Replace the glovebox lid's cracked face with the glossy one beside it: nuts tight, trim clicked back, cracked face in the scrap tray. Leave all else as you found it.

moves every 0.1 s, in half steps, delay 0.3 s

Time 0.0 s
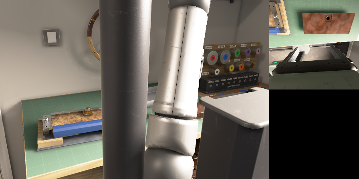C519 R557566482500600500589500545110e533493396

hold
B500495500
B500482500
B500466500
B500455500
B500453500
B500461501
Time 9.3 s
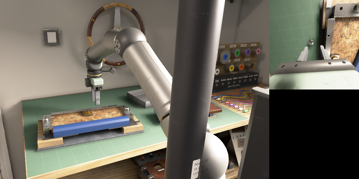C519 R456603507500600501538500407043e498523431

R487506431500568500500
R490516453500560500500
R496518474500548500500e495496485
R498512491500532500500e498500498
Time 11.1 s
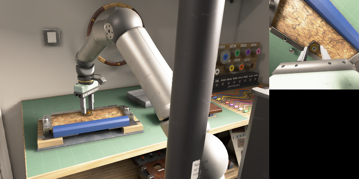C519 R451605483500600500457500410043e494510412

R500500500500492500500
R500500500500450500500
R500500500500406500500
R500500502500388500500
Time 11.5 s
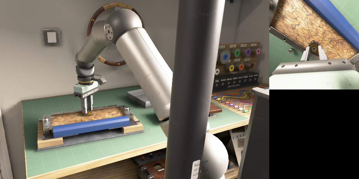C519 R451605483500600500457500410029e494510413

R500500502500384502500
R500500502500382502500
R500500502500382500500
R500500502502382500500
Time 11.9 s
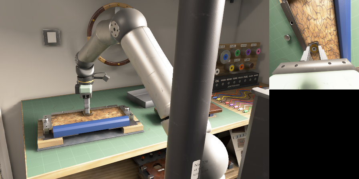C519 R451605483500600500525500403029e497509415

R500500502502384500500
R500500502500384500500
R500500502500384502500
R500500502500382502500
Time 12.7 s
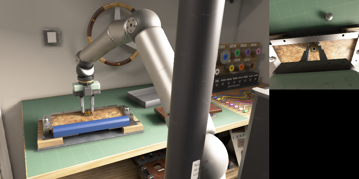C519 R451605483500600500589500546029e507510423

R500500502500382502500
R500500502500382502500
R500500502500384500500
R500500500500384500500e527516525
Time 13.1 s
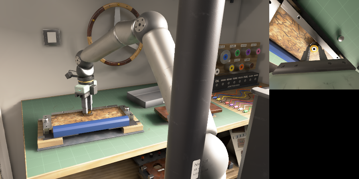C519 R451605483500600500520500598029e513511428

R500500500500382500500
R500500500500382500500
R500500500500384502500
R500500500500384502500
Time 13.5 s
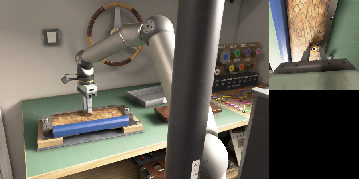C519 R451605483500600500436500577029e519514433

R500500500500392500500
R500500500500432500500
hold
hold
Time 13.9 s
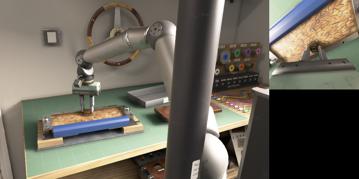C519 R451605483500600500400500499029e524517438

hold
R500500500500502500510
R500500500500512500508
R500500500500552500500
R500500500500594500500e487486485
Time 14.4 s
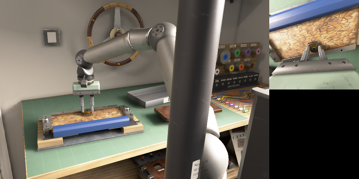C519 R451605483500600500402500479029e525519439

R498500500500614500500
R500502500500618500500
R500500500500616500500
R500498500500616500500
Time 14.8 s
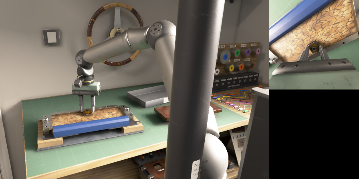C519 R451605483500600500402500517037e523517437

R500500500500618500500
R500500500500618500500
R500500500500616500500
R500500500500616500500
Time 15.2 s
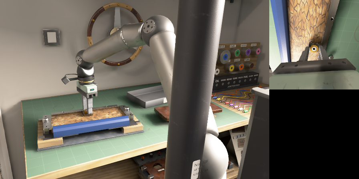C519 R451605483500600500452500588037e518513432

R500500500500618500500
R500500500500616500500e481494485
R500500500498616500500
R500500500498618500500
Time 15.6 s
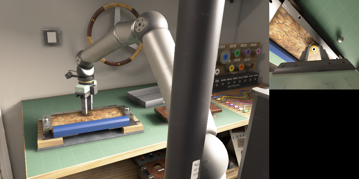C519 R451605483500600500539500592037e512511427

R498500500500616500500
R500500500500616500500
R502500500500618500500
R500500500500618500500
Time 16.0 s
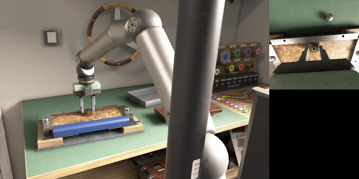C519 R451605483500600500596500527037e507509423

R500500500500616500500
R500500500500616500500
R500500500500618500500
R500500500500608500463
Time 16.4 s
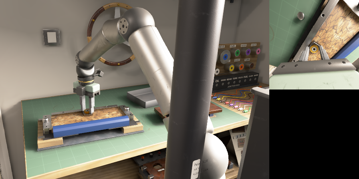C519 R451605483500600500581500441037e502509419

R500500500500564500500
R500500502500510500500
R500500502500452500500
R500500502502404500500
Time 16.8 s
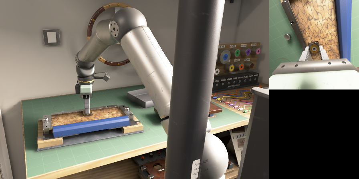C519 R451605483500600500507500400029e496509414

R500500502502384500500
R500500502502382500500e532498522
R500500502500382500500
R500500500500382500500
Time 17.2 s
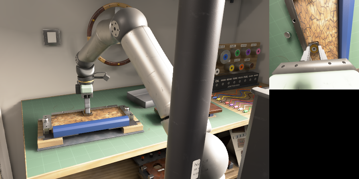C519 R451605483500600500535500406028e498509416

R500500500500382502500
R500500500500384502500
R500500500500384500500
R500500500500382500500
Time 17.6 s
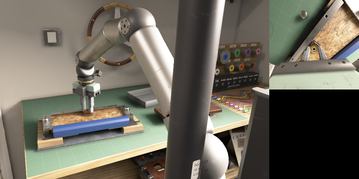C519 R451605483500600500595500469028e504509420

R500500500500382500500
R500500500500382500500
R500500500500382500500
R500500500500384500500
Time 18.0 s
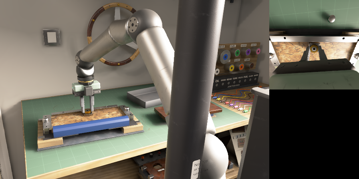C519 R451605483500600500583500555028e509510424

R500500500500384500500e529512525
R500500500500382502500
R500500500500382502500
R500500500500384500500
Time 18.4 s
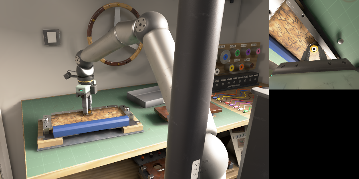C519 R451605483500600500509500600028e514511429

R500500502500384500500
R500500502500382500500
R500500502500382500500
R500500502502392500500
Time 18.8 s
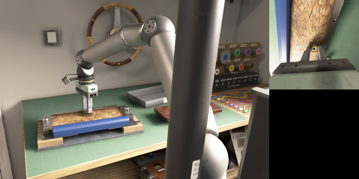C519 R451605483500600500428500569028e520514434

R500500502502434500500
R500500502500476500500
hold
hold
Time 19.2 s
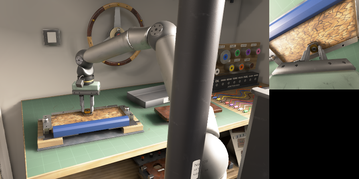C519 R451605483500600500401500489028e525518439

R500500500500500500500
hold
hold
hold
R500500500500504500510
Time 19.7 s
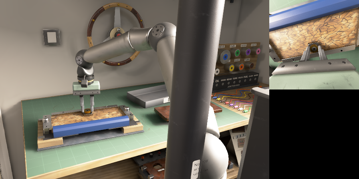C519 R451605483500600500403500478028e525519439

R500500502500514500509
R500500502500554500500
R498500500500596500500
R498498498500614500500
R500500500500616500500
R500500500500618500500
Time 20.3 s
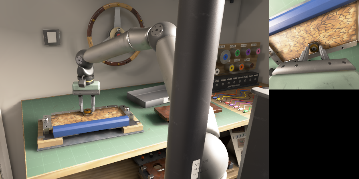C519 R451605484500600500400500497037e524518438

R500500500500618500500
R500500500500616500500
R500500500500616500500
R500500500500616500500e481492483
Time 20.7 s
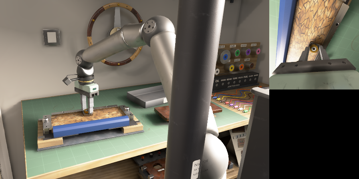C519 R451605483500600500434500575037e519514433

R500500500500618500500
R502500500498618500500
R500498498498616500500
R500500500500616500500
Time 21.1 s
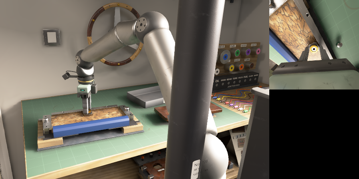C519 R451605483500600500517500598037e514511428

R500500500500616500500
R500500500500616500500
R500500502500618500500
R500500500500618500500
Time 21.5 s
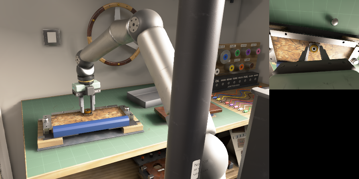C519 R451605483500600500588500548037e508509424

R500500500500618500500
R500500500500616500500
R500500500500616500500
R500500500500616500500
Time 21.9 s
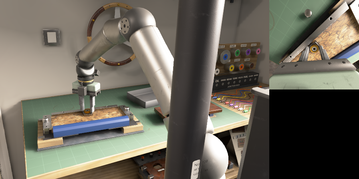C519 R451605483500600500592500461037e503509419

R500500500500608500463
R500500500500566500500
R500500502500512500500
R500500500500450500500e518498512
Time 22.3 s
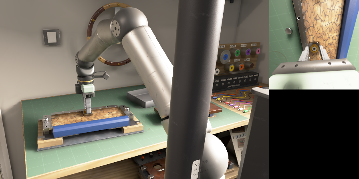C519 R451605483500600500527500404037e497509415

R500500500500404500500
R500500500500386500500
R500500502500382500500
R500500502500382500500
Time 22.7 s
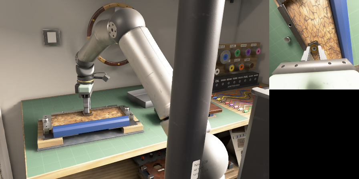C519 R451605483500600500514500401027e497509415

R500500502500382502500
R500500502500382502500
R500500502502382500500
R500500502502382500500
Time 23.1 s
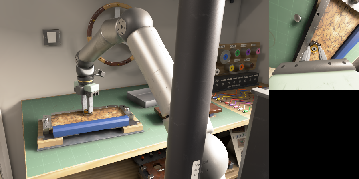C519 R451604483500600500586500449027e502509419

R500500502500384500500
R498500502500384500500
R498500502500382500500
R498500502500382502500e529508525
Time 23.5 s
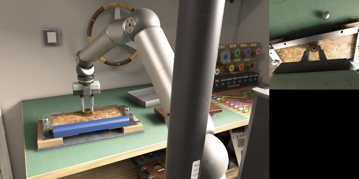C519 R451604483500600500593500536027e507509423

R498500502500384502500
R498500502500382502500
R498500500500382502500
R498500500502384500500
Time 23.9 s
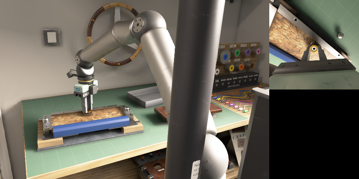C519 R451604483500600500531500595027e513511427

R498500500500382500500
R498500500500382502500
R498500500500384502500e529520527
R498500500500384500500
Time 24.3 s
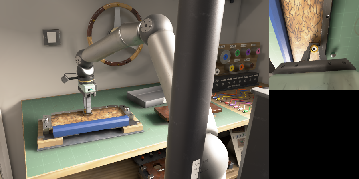C519 R451604483500600500445500584027e518513432

R498500500500390502500
R500500500500432502500
R500500500500476500500
hold
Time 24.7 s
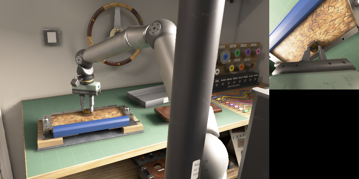C519 R451604483500600500400500509027e523517437

hold
R498500500500502500510
R500500500500512500500
R500500500500554500500
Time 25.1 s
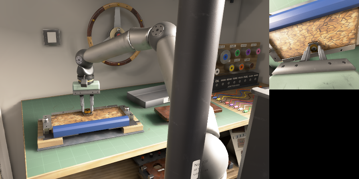C519 R451604483500600500402500478027e525518439

R500500500500596500500
R498500500500614500500
R500500500500616500500
R500500500500616500500
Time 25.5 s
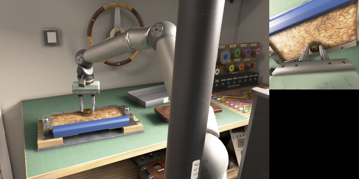C519 R451604483500600500400500497037e524517438

R500500500500618500500
R500500500500618500500e482488481
R500500500500616500500
R500500500500616500500
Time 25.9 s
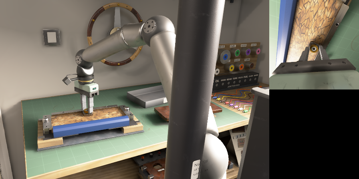C519 R451604483500600500434500575037e519513433

R500500500500618500500
R500500500500618500500
R500500500500616500500
R500500500498616500500
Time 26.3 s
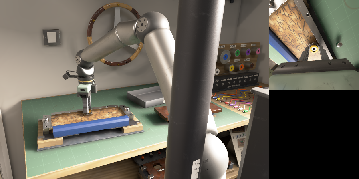C519 R451604483500600500517500598037e514511428

R500500500498618500500
R500500500500618500500
R500498500502616500500
R500500500500616500500
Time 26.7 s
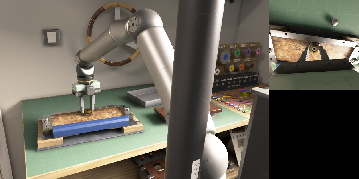C519 R451604483500600500588500548037e508509423

R500500500500616500500
R500500500500618500500
R500500500500618500500e483500486
R500502500500616500500
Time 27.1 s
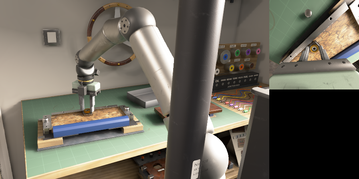C519 R451604483500600500592500461037e502509419

R500500500500608500463
R498500500500566500500
R500500500500512500500
R500500500500450500500
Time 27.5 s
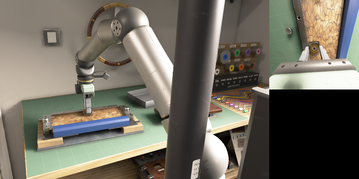C519 R451604484500600500527500404037e498509415

R500500500500404500500
R502500500500386500500
R502500502500382500500
R500500502500382500500
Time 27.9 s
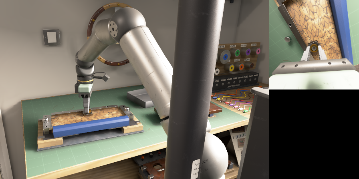C519 R451604483500600500514500401027e497509415

R500500502500382500500
R500500502500382500500
R500500502500384500500
R500500502500384500500
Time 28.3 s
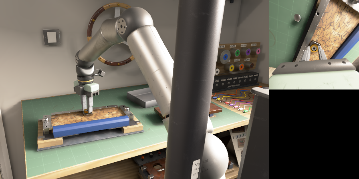C519 R451604483500600500586500449027e502509418

R500500502500382500500
R498500502500382500500
R498500502500382502500e529508525
R498500502500382502500
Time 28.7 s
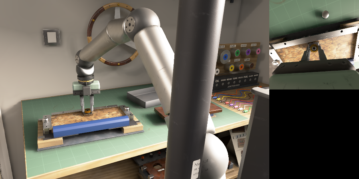C519 R451604483500600500594500535027e507509422

R498500502500382502500
R498500502500382500500
R498500502500382500500
R498500500500382502500
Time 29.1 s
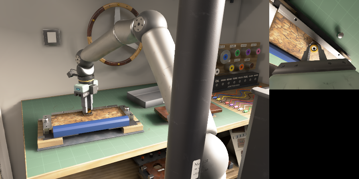C519 R451604483500600500531500595027e513510427

R498500500500384502500
R498500500500384500500e527520527
R498498500500382500500
R498496500500382502500
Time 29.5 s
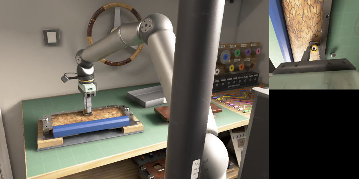C519 R451604483500600500445500583027e518513432

R498494500500392502500
R500496500500434500500
R500498500500476500500
hold
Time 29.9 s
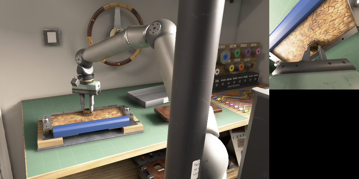C519 R451604483500600500400500508027e524517437

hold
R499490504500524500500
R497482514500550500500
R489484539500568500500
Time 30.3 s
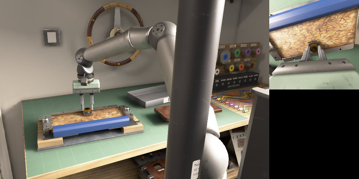C519 R451603483500600500402500478027e525518439

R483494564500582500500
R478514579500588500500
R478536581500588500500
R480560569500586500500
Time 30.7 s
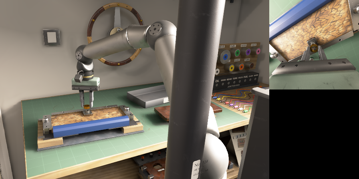C519 R450600488500600500401500511027e522518438

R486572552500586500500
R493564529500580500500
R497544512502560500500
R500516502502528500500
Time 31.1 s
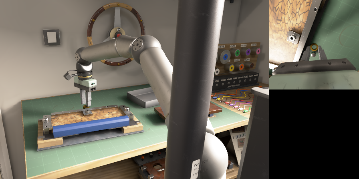C519 R445607504500600499429500571019e510531443

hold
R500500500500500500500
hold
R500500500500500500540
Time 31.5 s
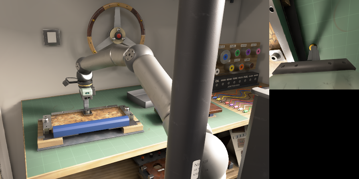C519 R444617508500600500466500594000e506537445

R500500500500500500540
R500500500500500500540
R500500500500500500512
hold
hold
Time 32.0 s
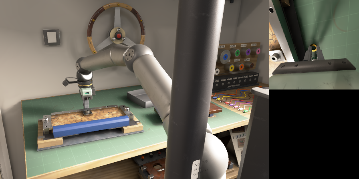C519 R444617508500600500466500594031e506537445

R500486500500508500500
R500468498500522500507
R503446488500548500500
R507434477500570500500
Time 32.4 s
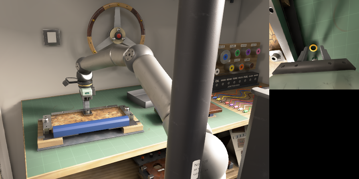C519 R444617508500600500466500594043e506537445

R512430458500580500500
R516440440498582500500
R521462425498584500500
R522488419500584500500
